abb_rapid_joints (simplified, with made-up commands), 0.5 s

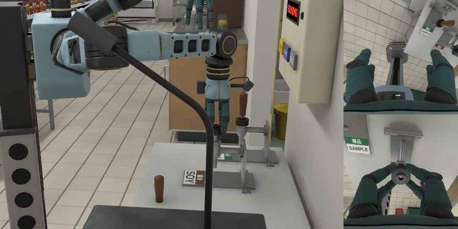R joints -26 103 26 108 -79 86 -52, 418 -409 157, 0 0 -100, -26 -97 0, 15, tips 19 -15 131, 19 16 131, -19 17 131, -19 -16 130. L joints 121 -19 -82 25 -74 115 -41, 483 -67 388, 0 0 -100, 0 -100 0, 112, tips 19 66 131, 19 -66 131, -19 -66 131, -19 66 131. Torso joints 670. Base. Camera 21 -1416 548, 25 92 -32, 96 -26 0
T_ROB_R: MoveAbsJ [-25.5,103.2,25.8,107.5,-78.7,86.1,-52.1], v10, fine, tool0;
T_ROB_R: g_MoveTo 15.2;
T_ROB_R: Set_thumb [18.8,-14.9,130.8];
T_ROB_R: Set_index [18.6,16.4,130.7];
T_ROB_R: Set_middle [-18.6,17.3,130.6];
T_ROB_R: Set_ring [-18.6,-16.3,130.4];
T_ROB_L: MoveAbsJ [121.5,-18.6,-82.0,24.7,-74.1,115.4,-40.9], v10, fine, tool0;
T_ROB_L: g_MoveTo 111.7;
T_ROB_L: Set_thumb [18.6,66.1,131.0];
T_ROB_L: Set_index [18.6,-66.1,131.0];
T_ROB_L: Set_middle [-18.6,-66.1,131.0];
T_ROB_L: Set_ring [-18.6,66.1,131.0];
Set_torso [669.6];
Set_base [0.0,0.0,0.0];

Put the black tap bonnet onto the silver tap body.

T_ROB_R: MoveAbsJ [-27.3,103.5,25.0,107.7,-79.4,83.5,-51.9], v30, fine, tool0;
T_ROB_R: g_MoveTo 0.4;
T_ROB_R: Set_thumb [18.1,-4.4,127.1];
T_ROB_R: Set_index [19.6,-2.3,122.7];
T_ROB_R: Set_middle [-17.6,-1.5,122.7];
T_ROB_R: Set_ring [-18.6,0.9,123.2];
T_ROB_L: MoveAbsJ [121.5,-18.6,-82.0,24.6,-74.1,115.4,-41.0], v10, fine, tool0;
Set_base [0.0,-0.1,0.0];
